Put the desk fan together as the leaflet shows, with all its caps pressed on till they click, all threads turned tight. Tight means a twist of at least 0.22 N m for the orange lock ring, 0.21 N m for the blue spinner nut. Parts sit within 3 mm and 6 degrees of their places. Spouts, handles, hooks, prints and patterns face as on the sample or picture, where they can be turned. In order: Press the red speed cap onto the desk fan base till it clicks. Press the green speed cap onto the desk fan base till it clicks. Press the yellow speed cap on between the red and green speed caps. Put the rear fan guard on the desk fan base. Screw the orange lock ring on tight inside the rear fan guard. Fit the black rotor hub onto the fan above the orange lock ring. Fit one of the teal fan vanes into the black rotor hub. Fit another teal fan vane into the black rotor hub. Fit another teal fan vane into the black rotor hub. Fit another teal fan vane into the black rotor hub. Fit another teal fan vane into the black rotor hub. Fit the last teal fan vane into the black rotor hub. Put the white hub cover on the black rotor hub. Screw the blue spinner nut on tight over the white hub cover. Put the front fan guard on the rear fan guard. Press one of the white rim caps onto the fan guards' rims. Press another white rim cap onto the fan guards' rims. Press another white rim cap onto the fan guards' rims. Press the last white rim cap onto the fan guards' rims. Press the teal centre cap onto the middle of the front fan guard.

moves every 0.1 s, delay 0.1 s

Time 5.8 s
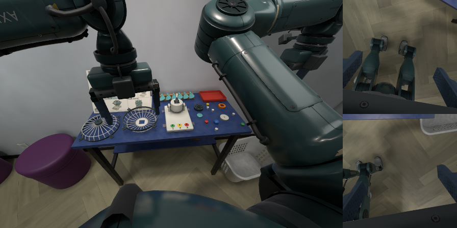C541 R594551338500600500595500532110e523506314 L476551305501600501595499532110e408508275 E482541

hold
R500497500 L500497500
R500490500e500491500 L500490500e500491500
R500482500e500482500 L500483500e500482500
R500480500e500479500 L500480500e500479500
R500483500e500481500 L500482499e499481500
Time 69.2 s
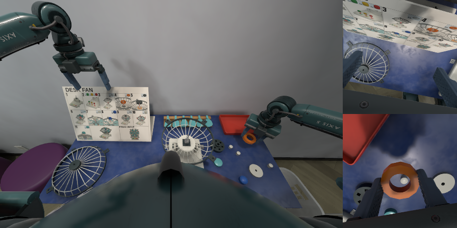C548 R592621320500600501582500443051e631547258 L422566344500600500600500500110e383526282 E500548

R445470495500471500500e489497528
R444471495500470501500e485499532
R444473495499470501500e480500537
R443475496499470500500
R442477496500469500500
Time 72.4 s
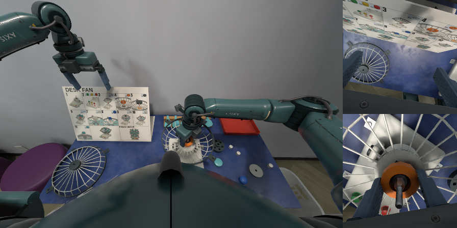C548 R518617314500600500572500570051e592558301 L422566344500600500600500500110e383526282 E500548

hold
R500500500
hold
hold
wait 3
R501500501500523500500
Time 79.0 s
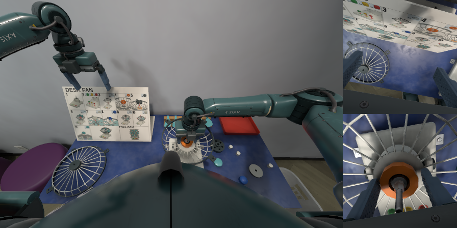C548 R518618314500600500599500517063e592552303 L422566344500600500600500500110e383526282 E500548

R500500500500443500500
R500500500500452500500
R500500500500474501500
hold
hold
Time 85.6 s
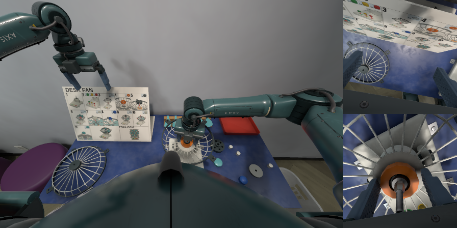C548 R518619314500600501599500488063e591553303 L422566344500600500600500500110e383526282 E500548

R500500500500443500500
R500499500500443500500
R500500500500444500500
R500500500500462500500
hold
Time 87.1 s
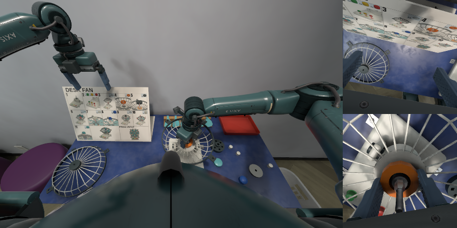C548 R518619313499600500572500570051e591549304 L422566344500600500600500500110e383526282 E500548

R501500501500557499500
R501500502500558499500
R501500502500558499500
R501500502500558499500
R501500501500558499500e500505499
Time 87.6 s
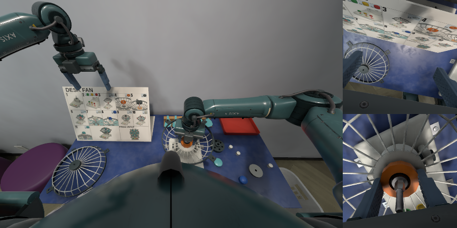C548 R518619313500600501595500470051e592554302 L422566344500600500600500500110e383526282 E500548

R501500501500558499500
R501500501499558499500
R501500501499558499500
R501500501499558499500
R501500501499558499500
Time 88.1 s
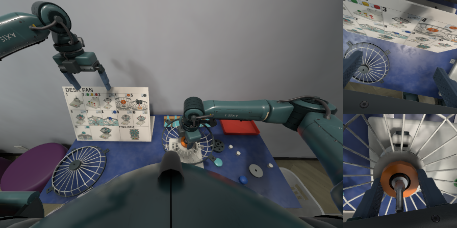C548 R518619313500600501517501401051e592558301 L422566344500600500600500500110e383526282 E500548

R501500501499558499500
R501500501499558500500
R501500501499558500500
R501500501499557500500
R501500501499558500500
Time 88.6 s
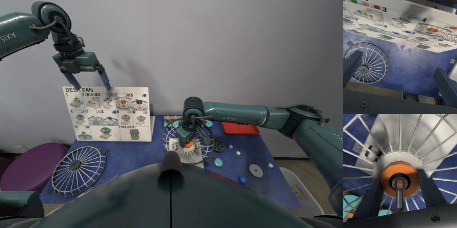C548 R518619313500600500420501439051e592564299 L423566344500600500600500500110e383526282 E500548

R501499501499558500500
R500499501499558500500
R500499501499558501500
R500499501499558501500
R500499501500558501500
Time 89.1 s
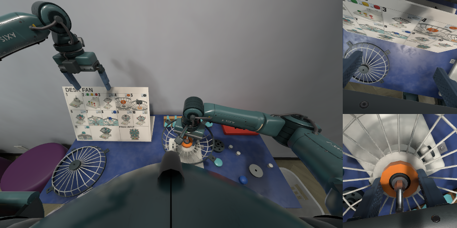C548 R518619313500600500410500543051e591571296 L422566344500600500600500500110e383526282 E500548

R500499501500556501500
R500499501500538501500
R500499501500515501500
hold
hold
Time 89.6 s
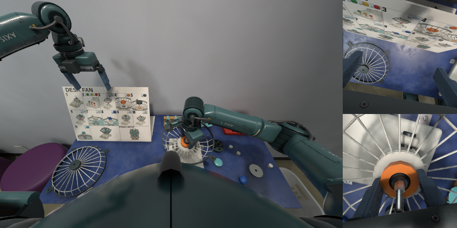C548 R518619313500600500456500590051e590576293 L422566344500600500600500500110e383526282 E500548

R500499501500500501512
hold
hold
hold
R499500499500491500500
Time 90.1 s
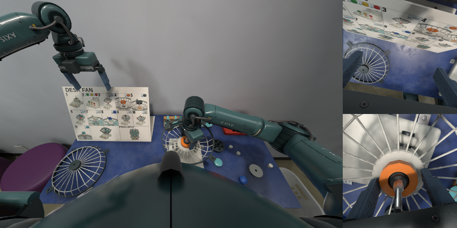C548 R518619314499600500456500590063e590576293 L422566344500600500600500500110e383526282 E500548

R500500500500470500500
R500500500500452500500
R500500500500446500500
R500500500500445500500
R500500500500445500500
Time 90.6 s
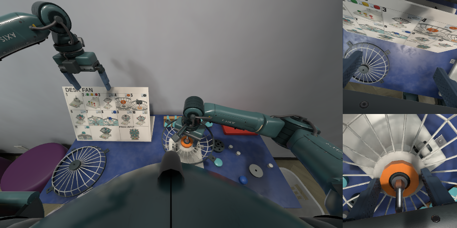C548 R518619314500600500407500538063e591572295 L422566344500600500600500500110e383526282 E500548

R500500500500446500500
R500500500500446501500
R501500500499445500500e502485506
R501500500500445500500
R500500500500445501500
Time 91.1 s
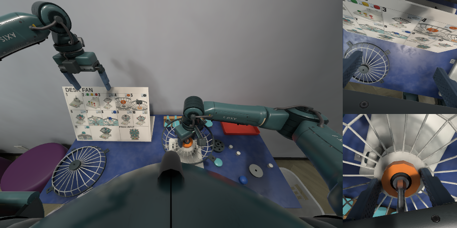C548 R518619314501600499421500439063e592565298 L422566344500600500600500500110e383526282 E500548

R500500500500445500500
R500500500500446500500
R500500500500446500500
R500500500500445500500
R500500500499445500500
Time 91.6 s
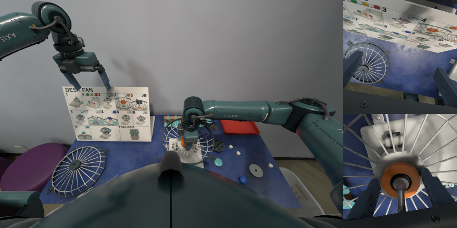C548 R518619314501600500513500401063e592559301 L422566344500600500600500500110e383526282 E500548

R500500500499445501500
R500500500500445501500
R500500500500446500500
R500499500500446500500
R500500500500454500500
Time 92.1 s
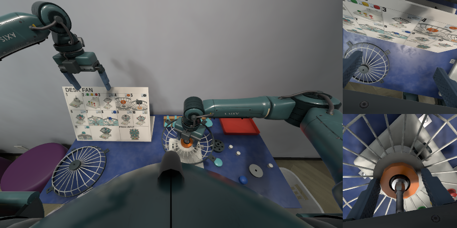C548 R518619314501600500592500462063e592554302 L422566344500600500600500500110e383526282 E500548

R500500500500475500500
hold
hold
R500500500500500500460
R500500500500500500460
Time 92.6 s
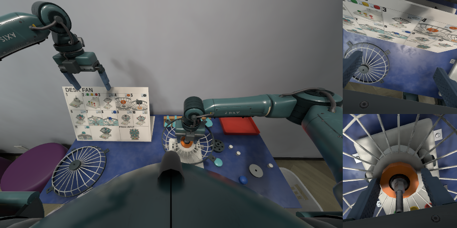C548 R518619314500600501600500494063e592553303 L422566344500600500600500500110e383526282 E500548

R500500500500500500460
R501500500500501500490
R501500500500502500490
R501500500500518500490
R501500500500538500500
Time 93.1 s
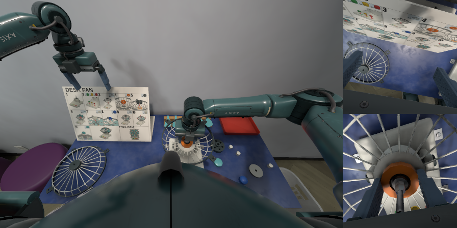C548 R518619314500600501599500489051e592553303 L422566344500600500600500500110e383526282 E500548

R501500500500548500500e499504499
R501500500500551499500
R500500500500552499500
R500500500500551499500
R500500500500551499500
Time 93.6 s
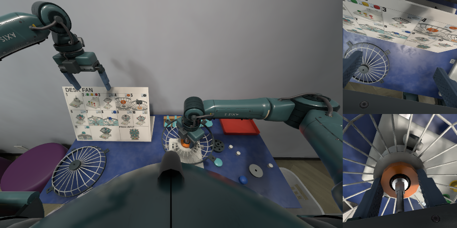C548 R518619314500600500551500414051e592556302 L422566344500600500600500500110e383526282 E500548

R500500500500551499500
R500500501499551499500
R500500501499551499500
R500500501499552499500
R499500501499552499500
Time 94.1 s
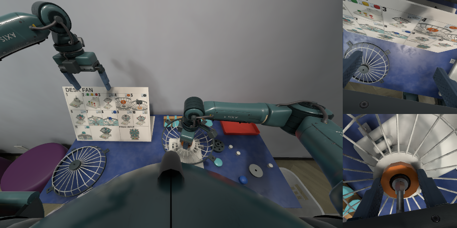C548 R518619313500600500458500409051e592561300 L422566344500600500600500500110e383526282 E500548

R499500501499551500500
R500500502499551500500
R500500502499552500500
R500500502499551500500
R500500502500542500500
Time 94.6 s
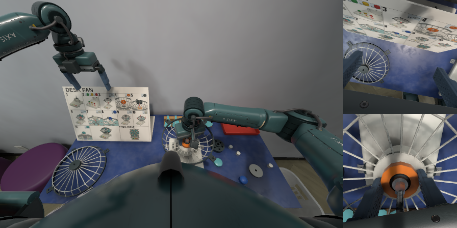C548 R518619313500600500401500485051e592567298 L422566344500600500600500500110e383526282 E500548

R500500502500532500500
R500500502500521500500
R501500502500513500500
R501500502500507500500
hold
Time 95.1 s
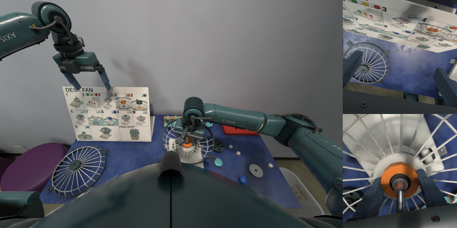C548 R518619313500600500405500530051e591571296 L422566344500600500600500500110e383526282 E500548

hold
R500500500500500500500
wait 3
R500500501500500500517
R501500501500501500500
R501500502
hold
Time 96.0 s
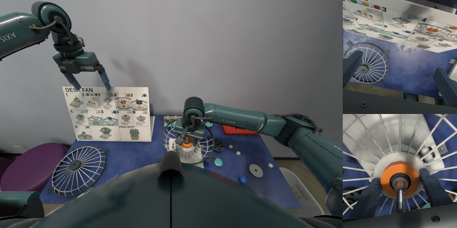C548 R518619313500600500405500531065e591571296 L422566344500600500600500500110e383526282 E500548

hold
hold
R500497500
R500485501500501500500
R503472504500504500500
R514464511500512500500
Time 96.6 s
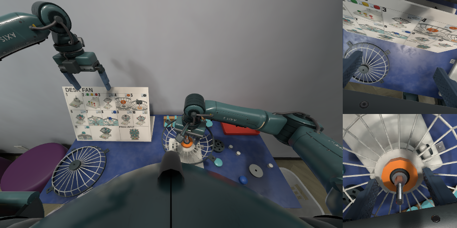C548 R518615314500600500405500533068e591570296 L422566344500600500600500500110e383526282 E500548

R529463518500522500500e522471500
R545470515499529500500e536471489
R556482510499532500500
R560499505500533500500
R558515503500533499500
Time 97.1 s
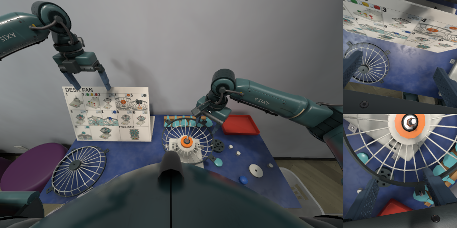C548 R540600321499600500432499573068e606558292 L422566344500600500600500500110e383526282 E500548

R548534502500531499500
R536547501500527500500
R524550500500521500500
R515545501500516499500
R509534500500511499500
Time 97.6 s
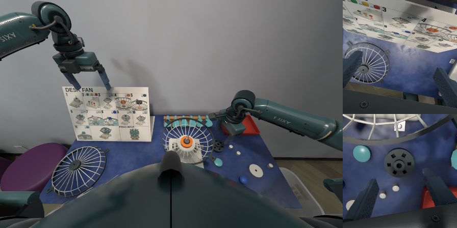C548 R561621322499600500476500597068e620561274 L422566344500600500600500500110e383526282 E500548

R505521500500506500500
R502509500
R501503500500501500500
R500500500
hold
